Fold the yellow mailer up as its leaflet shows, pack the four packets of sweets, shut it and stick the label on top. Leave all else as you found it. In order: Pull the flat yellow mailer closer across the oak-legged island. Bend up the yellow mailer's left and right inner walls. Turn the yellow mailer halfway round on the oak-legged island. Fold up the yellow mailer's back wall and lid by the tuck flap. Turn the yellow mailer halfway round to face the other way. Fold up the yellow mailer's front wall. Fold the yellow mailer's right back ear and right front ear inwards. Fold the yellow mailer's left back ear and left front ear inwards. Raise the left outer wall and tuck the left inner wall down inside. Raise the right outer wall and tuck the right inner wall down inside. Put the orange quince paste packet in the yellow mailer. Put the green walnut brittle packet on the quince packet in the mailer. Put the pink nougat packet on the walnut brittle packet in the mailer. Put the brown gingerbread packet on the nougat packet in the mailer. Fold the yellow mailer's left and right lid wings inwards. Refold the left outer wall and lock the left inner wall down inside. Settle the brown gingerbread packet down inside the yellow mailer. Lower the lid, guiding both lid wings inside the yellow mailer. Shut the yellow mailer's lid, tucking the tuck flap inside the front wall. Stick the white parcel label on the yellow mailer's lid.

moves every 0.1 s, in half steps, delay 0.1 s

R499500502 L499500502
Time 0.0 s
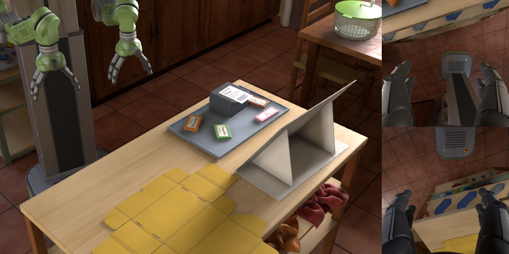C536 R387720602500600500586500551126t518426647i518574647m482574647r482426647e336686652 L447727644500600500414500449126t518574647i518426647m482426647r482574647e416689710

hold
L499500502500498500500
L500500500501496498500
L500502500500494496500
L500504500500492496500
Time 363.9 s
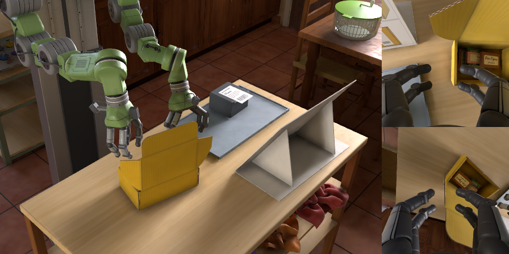C536 R460710511512599494532501595041t519472646i518528646m482528647r482472647e403670570 L504735560522591466416500445050t518533632i518467632m482467632r482533632e457692650

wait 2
L499498502
hold
Lt500502502i500498502m500498502r500502502
Lt500509508i500490509m500490509r500511509
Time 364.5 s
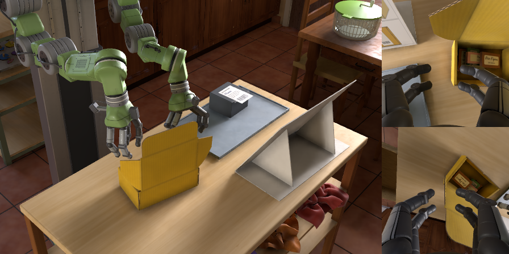C536 R460710511512599494532501595041t519472646i518528646m482528647r482472647e403670571 L504735560522591466416500445051t518533633i518467632m482466632r482533632e457692650

Lt500522514i500475515m500475515r500525515
Lt500530512i500468512m500468512r500532512
Lt500526507i500472506m500472506r500528506
Lt500517501i500483500m500483500r500517500
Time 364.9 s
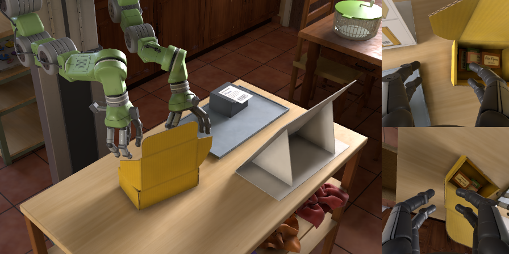C536 R460710511513599494532501595041t519472646i518528646m482528647r482472647e403670571 L504735560522591466416500445115t518564648i518433647m482433647r482567647e457692650

Lt500510499
Lr500502500
Li500499500
hold
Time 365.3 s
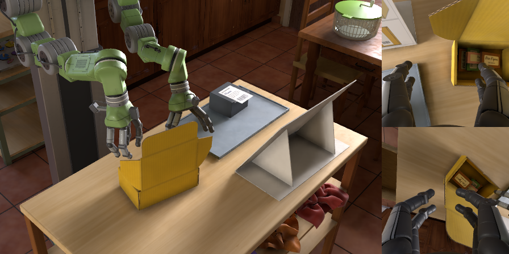C536 R460710511512599494532501595041t519472646i518528646m482528647r482472647e403670571 L504735560522591466416500445126t518574646i518426646m482426647r482574647e457692650

L498494503502514497500t500491500i500506500m500506500r500493500
L499488504510538490500t500487500i500512500m500511500r500488500
L500482507514556483500t500488500i500512500m500512500r500489500
L500480507515564482500t500492500i500511500m500511500r500490500
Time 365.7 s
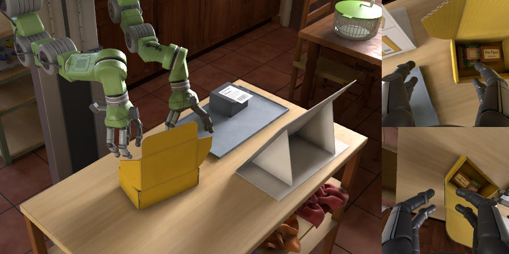C536 R460710511512599494532501595041t519472646i518528646m482528647r482472647e403670571 L504733561520592466406509467109t518562647i518437647m482437647r482563647e457691650

L500480507514564483500t500495500i500511500m500511500r500489500
L503478507513562482500t500496500i500511500m500511500r500489500
L503478507513562482500t500495500i500511500m500511500r500490500
L500480507514562483500t500494500i500511500m500511500r500489500
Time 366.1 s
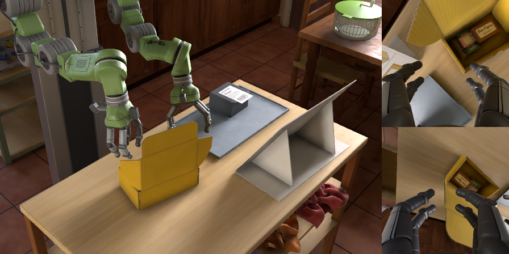C536 R460710511512599494532501595041t519472646i518528646m482528647r482472647e403670571 L505728562516593467405524521087t518554647i518451647m482451647r482550647e458691649

L500482507514562483500t500492500i500512500m500512500r500489500
L500480507515562482500t500492500i500512500m500512500r500489500
L500480507515562482500t500491500i500512500m500512500r500489500
L499480504514562483500t500492500i500512500m500512500r500488500
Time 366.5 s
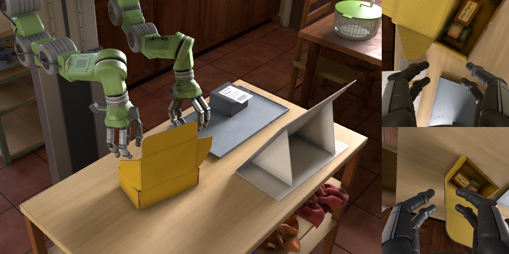C536 R460710511512599494532501595041t519472646i518528646m482528647r482472647e403670571 L505725563515594470425530559066t518545647i518463647m482463647r482538647e460689647

L500480503511562484500t500492500i500505500m500505500r500490500
L504480501510564485500t500490500i500505500m500505500r500494500
L506478499510564485500t500488500r500497500
R499498502 L504478498510564485500t500497500i500507499m500507499r500493499
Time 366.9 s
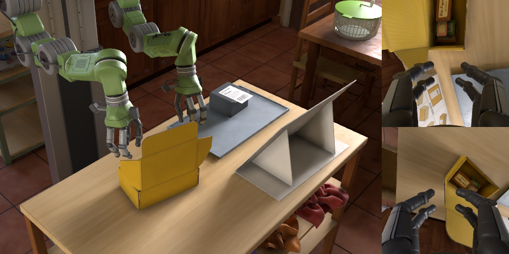C536 R460710511513599494532501595041t519472646i518528646m482528647r482472647e403670571 L506721563512595471465531588047t518533647i518471647m482471647r482529647e462688644

L503478495508564486500t500491497i500517495m500517495r500483495
L505478496508564486500t500498500i500501500m500501500r500499500
L505478496510564485500t500497500i500495501m500495501r500505501
L505478496510564485500m500491502
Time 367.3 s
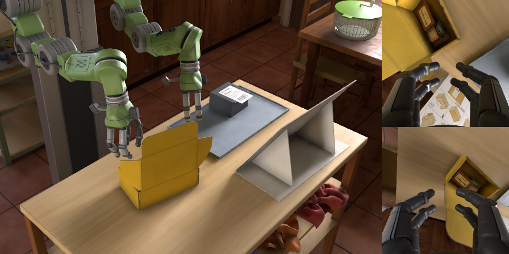C536 R460710511512599494532501595041t519472646i518528646m482528647r482472647e403670571 L507716562508596473519525595038t518528646i518475646m482475646r482525647e465686640

L505478496508564486500
L505478496508564486500
L505478496508564486500
L505478493508564486500
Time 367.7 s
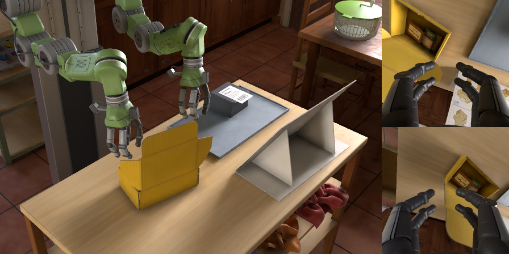C536 R460710511512599494532501595041t519472646i518528646m482528647r482472647e403670571 L508711561506597476563515576040t518528646i518472647m482472646r482528647e467684636

L505484489508566486500
L508490481506566487500
L509496477504564491500
L511498474502564490500
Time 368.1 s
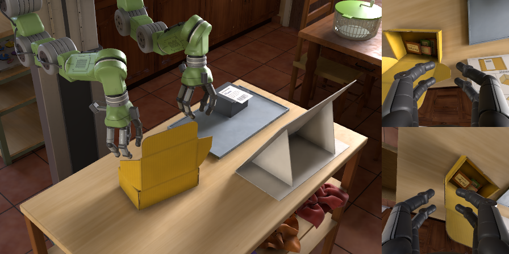C536 R460710511513599494532501595041t519472646i518528646m482528647r482472647e403670571 L510710557503597478590507543040t518528646i518472647m482472646r482528647e471682631

L511500474502566490500
L511498474502566490500
L510498475501566488500
L510498472501566488500
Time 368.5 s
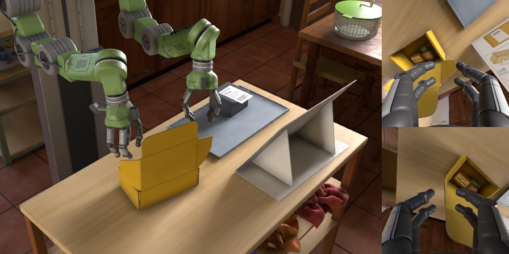C536 R460710511512599494532501595041t519472646i518528646m482528647r482472647e403670571 L513710550499598479599498488040t518528646i518472647m482472646r482528647e475680624

L510498472501566488500
L510498472502564490500
L511500474502564490500
L511500474501566488500
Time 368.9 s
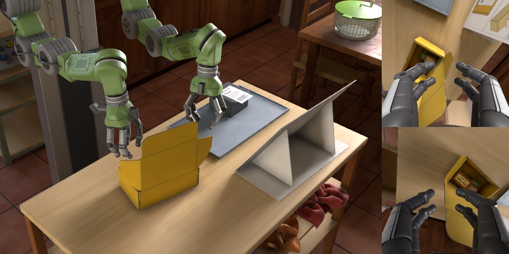C536 R460710511512599494532501595041t519472646i518528646m482528647r482472647e403670571 L515710544497598482585493448040t518528646i518472647m482472646r482528647e479678617

L507498480500550490500
L500498493499524494500
L499498502
hold
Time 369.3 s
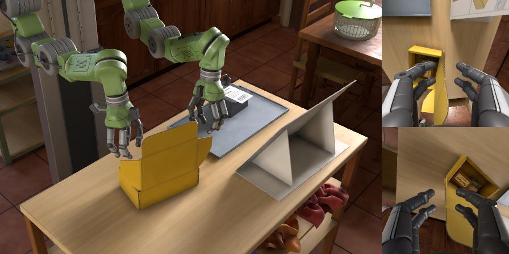C536 R460710511512599494532501595041t519472646i518528646m482528647r482472647e403670571 L516711541497599483570490430040t518528646i518472647m482472646r482528647e481677614

hold
hold
hold
L498498503
L498496503
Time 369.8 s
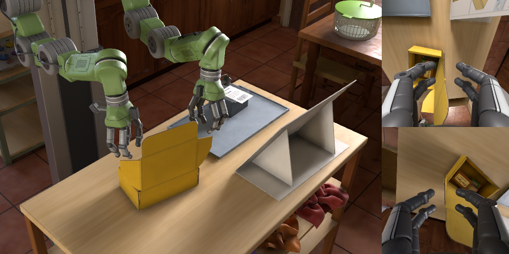C536 R460710511512599494532501595041t519472646i518528646m482528647r482472647e403670571 L516710542497598483571490430040t518528646i518472647m482472646r482528647e481677614

hold
hold
hold
R498518503t500505500i500495500m500495500r500505500 L498518503500498500500t500495500i500505500m500505500r500495500
R496540502498498499500 L497538505
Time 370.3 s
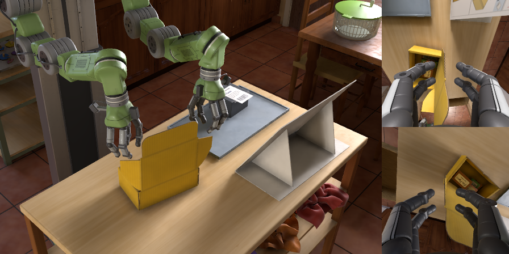C536 R460710511513599494532501595040t519472646i518528646m482528647r482472647e403671571 L516710542498598483571489430040t518528646i518472647m482472646r482528647e480678614

R496548502t500505500i500495500m500495500r500505500 L495548504500496500500i500505500r500495500
R496546502t500501500i500499500m500499500r500501500 L495548504500496500500t500499500i500501500m500501500r500498500
R496546502497498500500t500504499i500494498m500494498r500506498 L495546504498496499500t500496499i500506499m500506499r500493498
R496544502t500502500i500498500m500498500r500502500 L497544505498496499500t500498500i500502500m500502500r500498500
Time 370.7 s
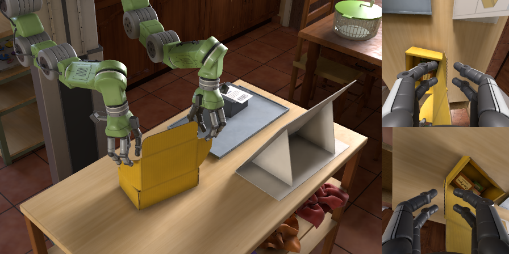C536 R459722511513599494531502595029t519478646i518523646m482523646r482477646e402678572 L516722542498598483573490432029t518523646i518477646m482477646r482522646e479685616

R498526503498500499500i500496499m500496499r500504499 L497526505t500498500i500504499m500504499r500496499
R498508503t500505499i500492498m500492498r500508498 Lt500494499i500509498m500508498r500492498
Rt500501500i500499500m500499500r500501500 L498500503t500500501i500499501m500500501r500502501
Rt500501500i500501501m500501501r500500501 Lt500499501i500500501m500500501r500500501
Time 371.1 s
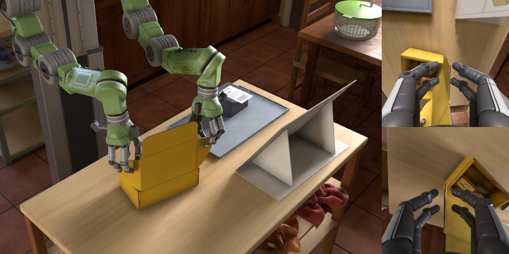C536 R459726511513599493531502595019t519482646i518517645m482517645r482483645e401680573 L516726542498598482574489433019t518518646i518484645m482483645r482516645e478687617

Rt500503501i500499502m500499502r500501502 Lt500497500i500502501m500502501r500498501
L499498502t500495500
Rt500504500m500496500r500504500 Lt500495500i500505500m500504500r500495500
Rt500505500i500495500m500495500r500505500 Lt500496500i500505500m500504500r500496500
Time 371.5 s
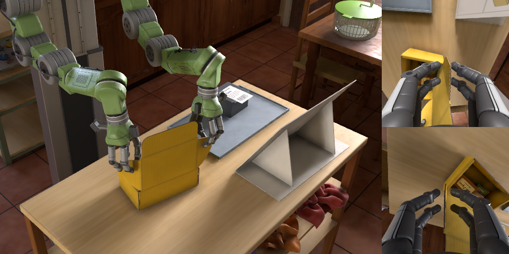C536 R459726511513599493531503595015t519485646i518516647m482516647r482485647e401680573 L516726542498598482574489433014t518515647i518485646m482485646r482514646e478687617

Rt500505500i500495500m500495500r500505500 Lt500495500i500505500m500504500r500496500
Rt500504500i500495500m500495500r500505500 Lt500495500i500505500m500504500r500495500
Rt500505500i500495500m500495500r500505500 Lt500495500i500505500m500504500r500495500
Rt500505500i500495500m500495500r500505500 Lt500495500i500505500m500504500r500495500
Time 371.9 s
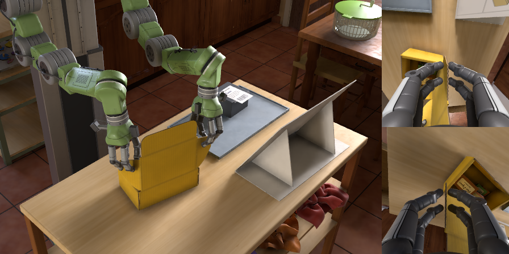C536 R459726511513599493531503595006t519490646i518511647m482511647r482489647e401680573 L516726542498598482574489433004t518510647i518490647m482489646r482510647e478687617

Rt500505500i500495500m500495500r500505500 Lt500495500i500505500m500504500r500499500
Rt500501500i500499500m500499500r500502500 Lt500500499i500500499m500504501
Rt500504498i500493497m500493497r500506497 Lt500501499i500500499m500505500
Rt500508496i500488494m500488494r500511494 Lt500494498i500508497m500505498r500492497
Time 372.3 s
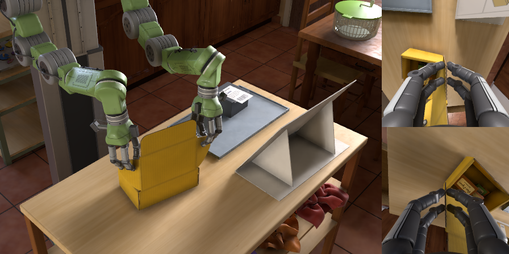C536 R459726511513599493531503595000t519493647i518509647m482508647r482493647e401680573 L516726542498598482574489433002t518509647i518491647m482493647r482509647e478687617

Rt500510495i500484492m500484492r500515492 Lt500489496i500513495m500509495r500487494
Ri500485493r500514493 Lt500487494i500517492m500513492r500483492
Ri500486493m500486493 Lt500488494
Lt500489495
Lr500485493
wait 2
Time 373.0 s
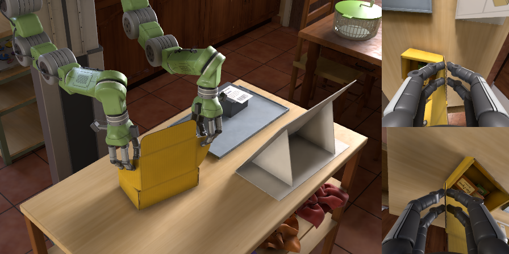C536 R459726511513599493531503595000t519494646i518508646m482508646r482494646e401680573 L516726542499598483574489433000t518507647i518493646m482493646r482507646e478687617

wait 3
R498496503
hold
Re507510493 Le506516492
hold
R500498503500504500500 L496498502499490502500
R501498506501512498500 L493498507500476503500
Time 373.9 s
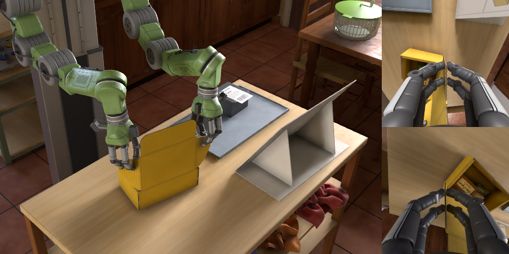C536 R459726511513599493532503595000t519494646i518508646m482507646r482493646e401681573 L516726542499598482576490435000t518507647i518493646m482493646r482507646e479689616

R500496510501518498500 L489498509502466504500
R502498511501522498500 L486498510502462504500
R503498510501522498500 L484498508502462504500
R501498508501520498500 L485498507501462506500
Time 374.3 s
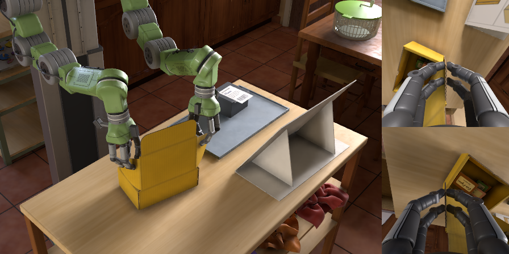C536 R460726513513599492546501589000t519494646i518508646m482507646r482493646e401680574 L513726544501599484590493458000t518507647i518493646m482493646r482507646e477689618

R503498510501520498500 L487498505499462504500
R503498510500520500500 L487498505499462504500i500517492m500514493r500487494
R503498510500520500500 L484498506499464504500
R503498510498522499500 L485498504499464504500
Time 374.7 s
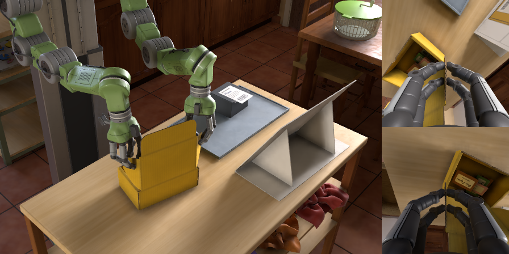C536 R461726514511599490561501580000t519494646i518508646m482507646r482493646e401680575 L510726545502599484599496488000t518507647i518493646m482493646r482507646e474690619

R503498510500522497500e502506504 L485498504499462504500
R503498510500520497500e503506502 L483498503499462504500
R501498508500520500500e507504500 L484498501498462503500
R504498508500520500500 L486498500499462502500
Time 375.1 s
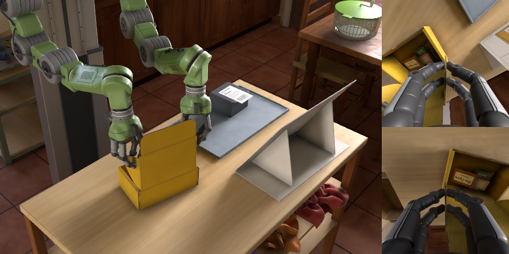C536 R462726515511599488571501570000t519494646i518508646m482507646r482493646e402681577 L508726545504599485599498513000t518507647i518493646m482493646r482507646e472689620

R504500508498520499500 L486498500499462502500
R504498508498520499500 L484498499497462500500
R504498508501520498500 L485498497497464500500
R504496508500522497500 L485498497497464500500
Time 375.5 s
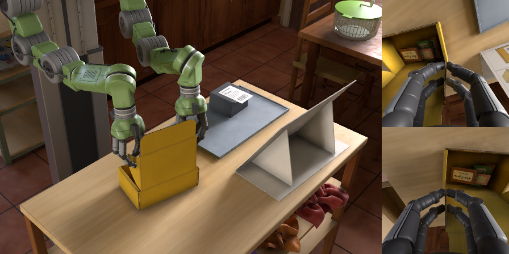C536 R463726517509599487582500557000t519494646i518508646m482507646r482493646e402681578 L505726544508599485590499543000t518507647i518493646m482493646r482507646e470689620

R504498508498522499500 L486498495497462500500
R505498506498520499500 L486500495499462502500
R504498505501514498500 L490498498499470502500
R502498504500508500500
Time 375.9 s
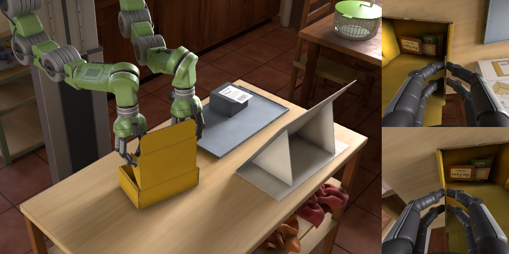C536 R464726517508599485589500547000t519494646i518508646m482507646r482493646e403680578 L503726543510599487578500562000t518507647i518493646m482493646r482507646e468688620

R500498503500502500500
hold
hold
R492504511489500492500 L492504511489500492500
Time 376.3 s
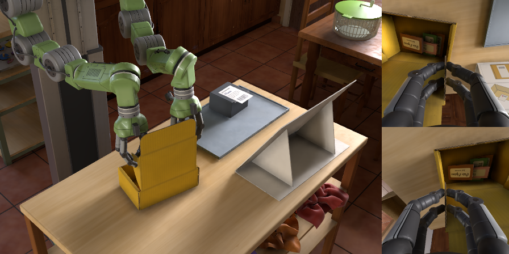C536 R464726517508599485589500546000t519494646i518508646m482507646r482493646e403680578 L503726543510599487577500563000t518507647i518493646m482493646r482507646e468688620

R485508521479500485500 L486510520479500485500
R482510529474500484500 L482512526474500482500
R483514527474500484500 L482514526474500482500
R487516522474498484500 L486518524475502483500
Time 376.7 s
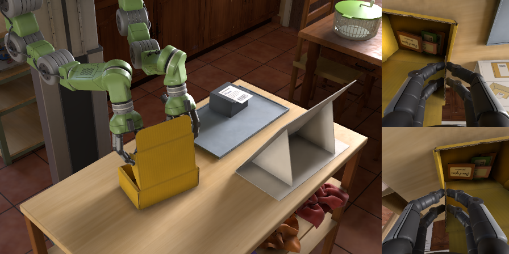C536 R461729522520592467589497546000t519494646i518508646m482507646r482493646e393691590 L500729548523592468578502563000t518507647i518493646m482493646r482507646e461700632

R487518518473498483500t500510495m500487494 L488520521474502484500
R487520518473498483500 L487520518473502483500
R486518520476498486500 L487518518475502483500
R490510515485498490500 L491510513484502489500
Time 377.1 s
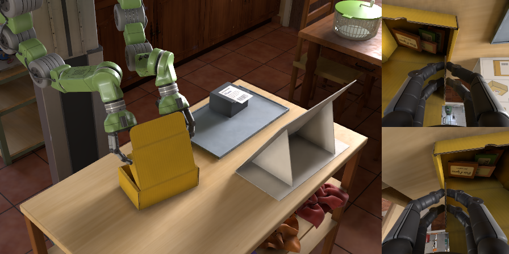C536 R459732525529583453588496548000t519494646i518508646m482507646r482493646e382700601 L498732550532583454579504561000t518507647i518493646m482493646r482507646e455709647

L495504507493500495500
R502500501498500499500
hold
hold
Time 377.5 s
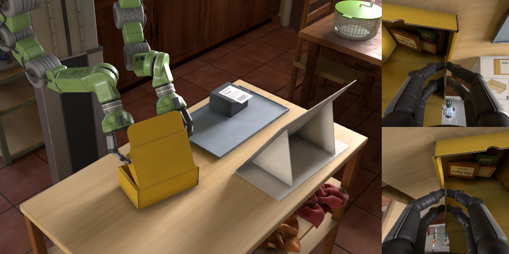C536 R459733525531581451588496548000t519494646i518508646m482507646r482493646e380701602 L498733551533581452579504561000t518507647i518493646m482493646r482507646e454710649

L498498503
R497498505497500498500 L497500505497500498500
R493510510486498492500 L495510511488502489500
R487522515473496486500 L490524518477506481500
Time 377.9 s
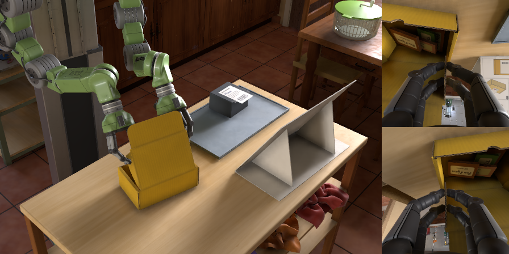C536 R458734526534577446587496549000t519494646i518508646m482507646r482493646e378703604 L497734552536577447580504560000t518507647i518493646m482493646r482507646e453712652

R485528518465494483500 L489530519470506477500
R486528517467494484500 L489528519471506475500
R492518511478496489500 L494518513480504483500
hold
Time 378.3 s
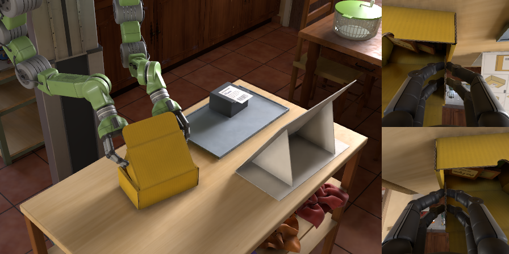C536 R456738528542562434585498553000t519494646i518508646m482507646r482493646e366709612 L496739555543562435582503557000t518507647i518493646m482493646r482507646e448717667

hold
hold
Li500518491r500488495
hold
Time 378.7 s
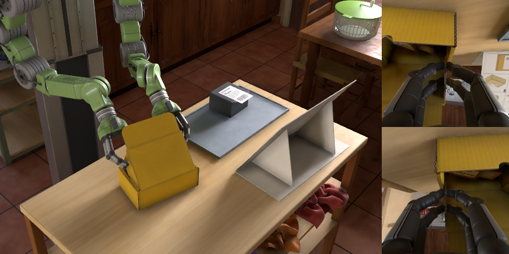C536 R456739528542562434585498553000t519494646i518508646m482507646r482493646e366709613 L496739554543562435582503557000t518507647i518493646m482493646r482507646e448717667

hold
Lt500495498i500509496m500507497r500494498
Lt500499500i500501500m500501500r500499500
Lt500501500i500499500m500499500r500501500
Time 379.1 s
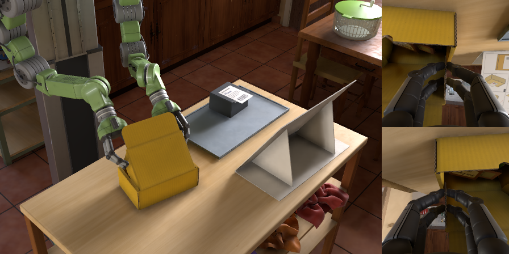C536 R456739528542562434585498553000t519494646i518508646m482507646r482493646e366709613 L496739554544562435582503557000t518508647i518493647m482492646r482508647e448717667

Lt500501500i500498500m500498500r500501500
Lt500502499i500498499m500498499r500502499
Lt500502499i500497499m500497499r500503499
Lt500509499i500492500m500492500r500509499
Lt500511499i500491500m500491500r500509500
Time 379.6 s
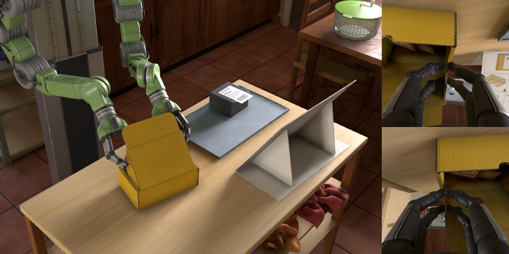C536 R456739528542562434585498553000t519494646i518508646m482507646r482493646e366709613 L496739554544562434582503557012t518515646i518487646m482486646r482514646e448717668

Lt500510500m500493501
Lt500503500i500496500
R499498502 L495490511t500499500
L487478522
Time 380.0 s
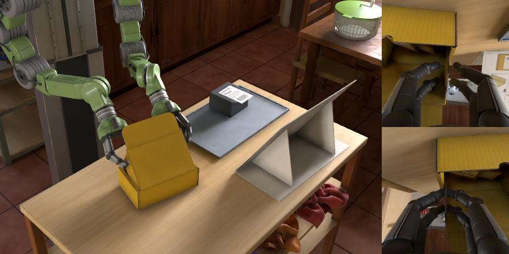C536 R456739528542562434585498553000t519494646i518508646m482507646r482493646e366709613 L496738555544562434582503557023t518521646i518482646m482481647r482519646e447717668

R499498502499498502500 L481470531502500501500
L478466531
R497500500497498500500 L478466531
R497500500497496500500 L480466532502500501500
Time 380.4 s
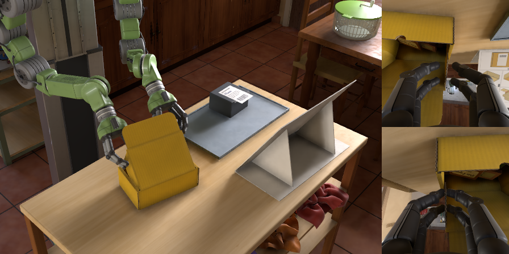C536 R456739528543562434584499554000t519494646i518508646m482508646r482493646e366709613 L491731562543562435582503557022t518520646i518481646m482481647r482519646e446716673

L495474531506500502500
L522484528513500506500
L540492526516502509500
L548494526518502510500
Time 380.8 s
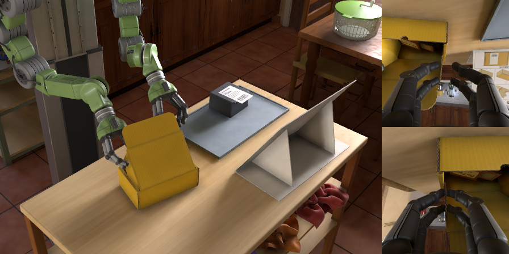C536 R456739528543562435584500555000t519494646i518508646m482508646r482493646e366709613 L496728568539570440583501556022t518520646i518481646m482481647r482519646e446714673

L546494528519502508500
L546494528519502508500
L538476515520502514500t500506500i500493500m500493500r500507500
L524448490522504521500t500508500i500491500m500491500r500509500
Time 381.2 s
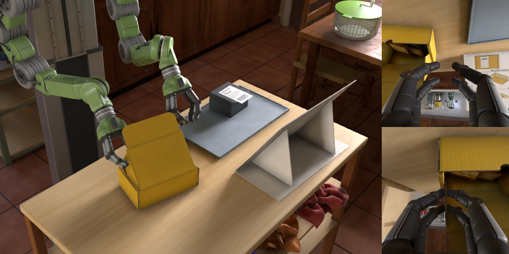C536 R456738528543562434584500555000t519494646i518508646m482508646r482493646e366709613 L505724572531581450584501555028t518523646i518478646m482478647r482522647e450711664

L514426473526504523500e567450391
L510418468527504524500
L501422464526504523500
L483436459522502521500
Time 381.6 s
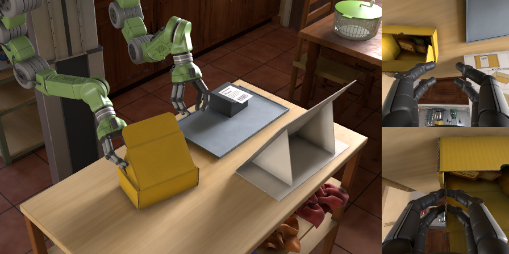C536 R456739528543562434584500555000t519494646i518508646m482508646r482493646e366709613 L505709565515593466585506553039t518528646i518473646m482473647r482528647e463697643

L459462454518500513500
L436492452512498504500
L422512450508498499500
Ri500487495 L420518451506498495500
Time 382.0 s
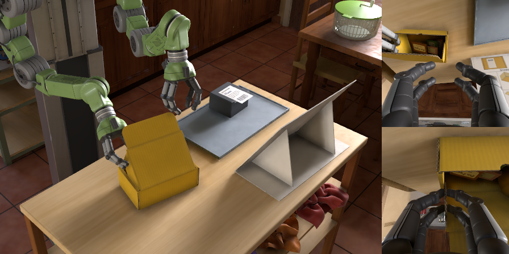C536 R456739528543562434584500555000t519494646i518508646m482508646r482493646e366709613 L492708555513596475584503554039t518528646i518473646m482472647r482528647e462688633

L420520451505500496500
L423524453502500497500
L427532454501500498500
L429540455
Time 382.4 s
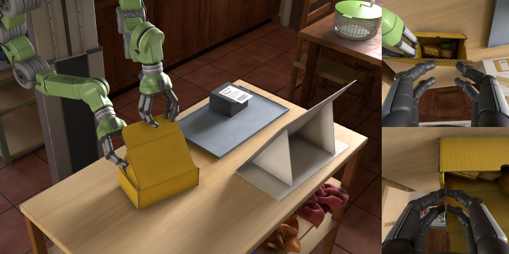C536 R456739528543562435584500555000t519494646i518508646m482508646r482494646e366709613 L478713545516596477584499555039t518528646i518473646m482472647r482528647e455688627

L445534466i500499501
L472518488t500500501
Li500496502
Li500493502
